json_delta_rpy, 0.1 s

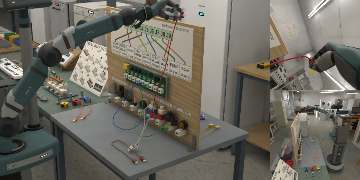R 357 700 714, 57 70 -43, -11 59 80, 5, tips 15 33 124, 16 60 126, 7 45 63. Base. Camera 1600 -596 995, -72 61 -33, 64 77 -1

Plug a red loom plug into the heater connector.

{"arm": {"position": {"x": -3.9, "y": 4.4, "z": 10.0}, "rotation": {"roll": 2.8, "pitch": -1.0, "yaw": 0.3}, "grip": 0.00}}
